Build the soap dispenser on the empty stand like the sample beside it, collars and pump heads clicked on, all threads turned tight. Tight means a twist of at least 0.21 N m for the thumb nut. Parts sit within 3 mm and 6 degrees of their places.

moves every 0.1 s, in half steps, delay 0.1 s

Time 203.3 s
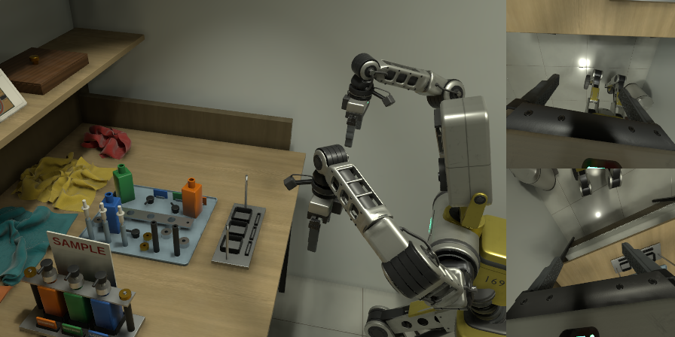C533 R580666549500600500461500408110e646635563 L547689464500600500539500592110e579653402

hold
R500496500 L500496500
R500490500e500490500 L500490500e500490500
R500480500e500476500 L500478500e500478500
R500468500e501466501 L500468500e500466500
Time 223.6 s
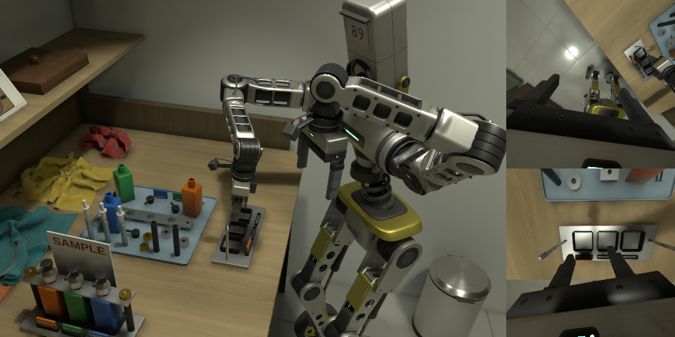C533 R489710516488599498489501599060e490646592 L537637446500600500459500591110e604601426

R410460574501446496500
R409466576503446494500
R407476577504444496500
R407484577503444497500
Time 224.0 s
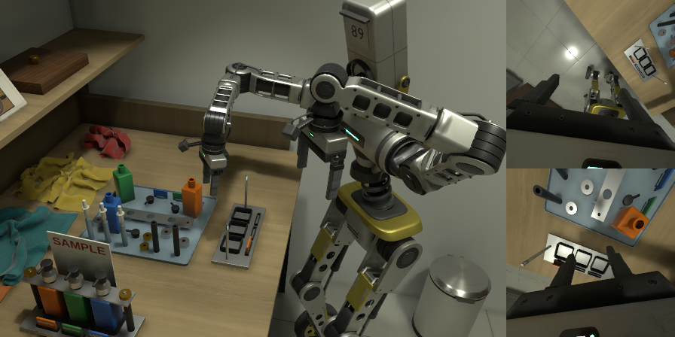C533 R469702533494600495451501587057e493645606 L537637446500600500459500591110e604601426

R409500576503444497500
R409516576504446499500
R414536573504448499500
R420552567504450499500
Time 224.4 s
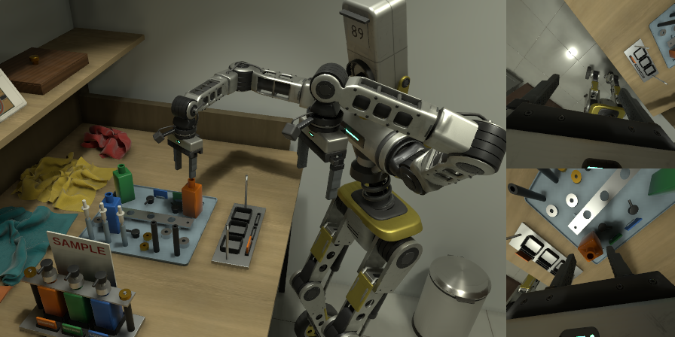C533 R449703550498600495421501561057e494648609 L537637446500600500459500591110e604601426

R427570560506456500500
R434582553506460500500
R445586544504466501500
R455580537503472500500
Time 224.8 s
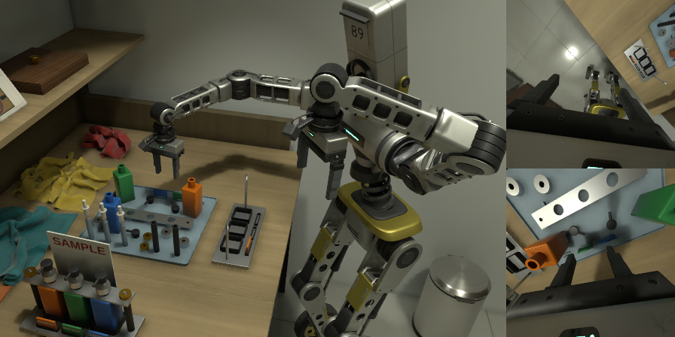C533 R433719563501600498406501533057e492655603 L537637446500600500459500591110e604601426

R469566526503480500500
R482548513501488501500
R490528504
R497514500
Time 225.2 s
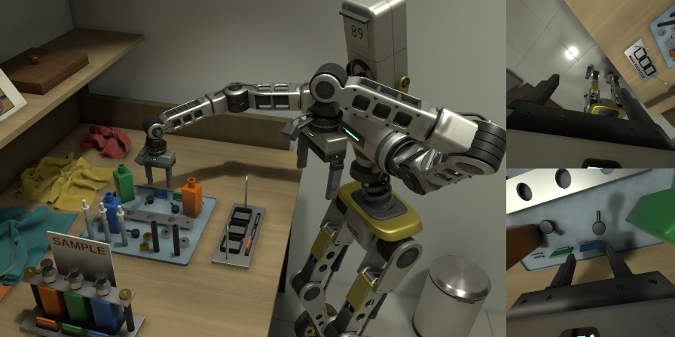C533 R428731568501600499402501521057e491661597 L537637446500600500459500591110e604601426

hold
hold
R499500499
hold
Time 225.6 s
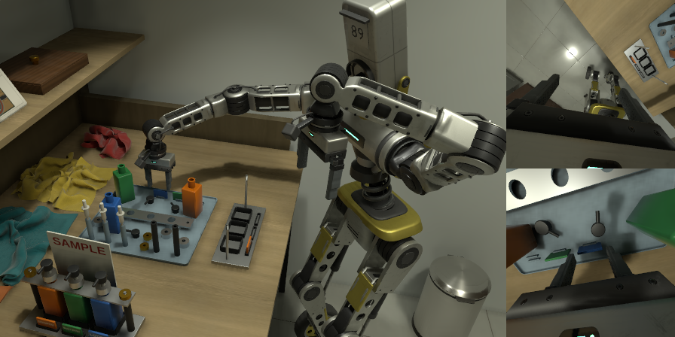C533 R427733568501600499402501521057e491662597 L537637446500600500459500591110e604601426

hold
hold
R501506499
R501516499501498501500
R501528499
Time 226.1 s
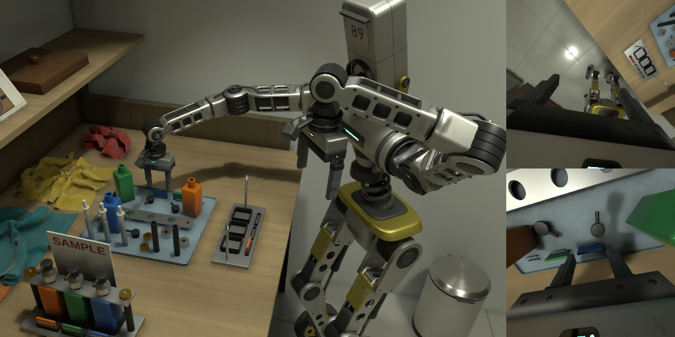C533 R427734568500600500402500520057e491662596 L537637446500600500459500591110e604601426

R501536499
R501530501
R500518500
R500508500
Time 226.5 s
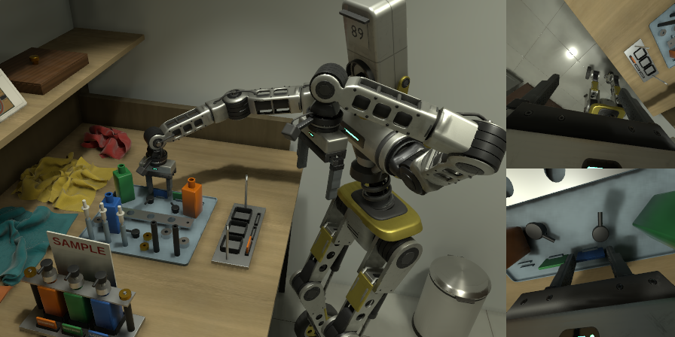C533 R428740568500600500402500520057e492665595 L537637446500600500459500591110e604601426

hold
hold
R500500500500500500485
hold
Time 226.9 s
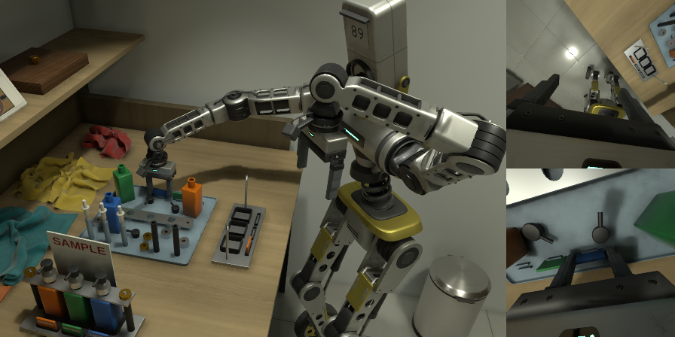C533 R428740568500600500402500520049e492666594 L537637446500600500459500591110e604601426

hold
hold
hold
R500500500500500500504
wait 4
R500488500
R503474500500502500500
R510454496500506500500
